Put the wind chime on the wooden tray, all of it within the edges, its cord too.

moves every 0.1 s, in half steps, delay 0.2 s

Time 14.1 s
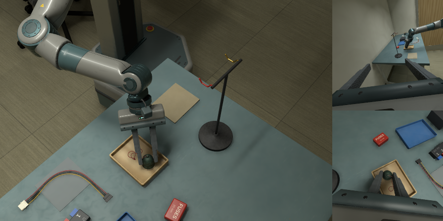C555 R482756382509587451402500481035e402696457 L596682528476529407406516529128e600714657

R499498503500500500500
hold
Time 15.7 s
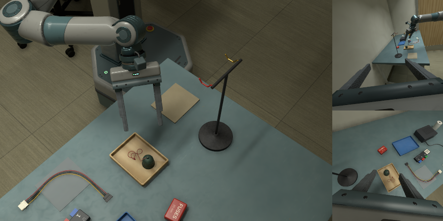C555 R480722393510584447402500482085e395680456 L596683528476529407406516529128e600714657

hold
hold
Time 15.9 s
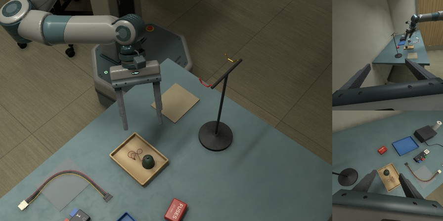C555 R480722393510584447402500482085e394680456 L596683527476529407406516529128e600714657

hold
hold
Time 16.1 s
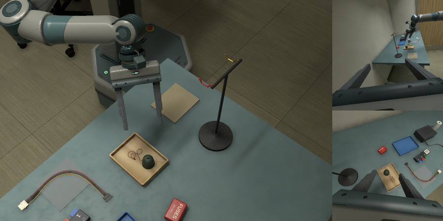C555 R480722393510584447402500482085e394680456 L596683527476529407406516529128e600714657

hold
hold
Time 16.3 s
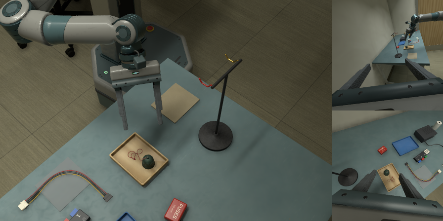C555 R480722393510584447402500482085e394680456 L596683527476529407406516529128e600714657

hold
hold
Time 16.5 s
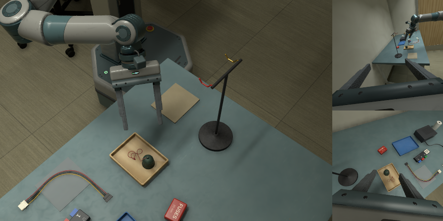C555 R480722393510584447402500482085e394680456 L596683527476529407406516529128e600714657

done
